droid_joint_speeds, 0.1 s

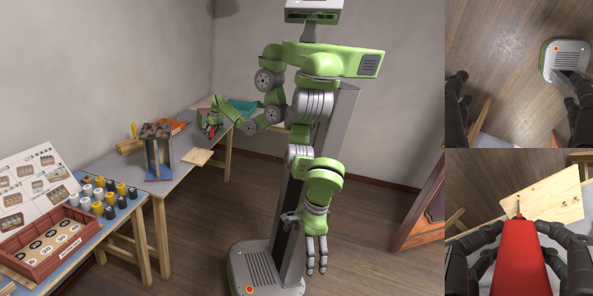R joints 54 -26 62 74 138 122 48, 318 -532 977, 13 -18 -98, 81 58 0, 34, tips 19 -24 145, 18 27 146, -18 24 145, -18 -25 145. L joints 72 -52 93 77 106 164 124, 172 473 1066, 0 0 -100, 0 -100 0, 126, tips 18 74 147, 18 -74 147, -18 -74 147, -18 74 147. Torso joints 826. Base. Camera 509 874 1620, -17 -87 -47, -98 17 5

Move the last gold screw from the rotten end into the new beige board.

[0.01, 0.04, -0.15, -0.01, 0.11, -0.18, 0.09, 0.84, 0.000, 0.000, 0.000, 0.000, 0.000, 0.000, 0.000, 0.000, 0.000, 0.000, 0.000, 0.000, 0.00, 0.00, 0.00, 0.00, 0.00, 0.00, 0.00, 0.00, 0.000, 0.000, 0.000, 0.000, 0.000, 0.000, 0.000, 0.000, 0.000, 0.000, 0.000, 0.000, 0.000, 0.000, 0.000, 0.00]
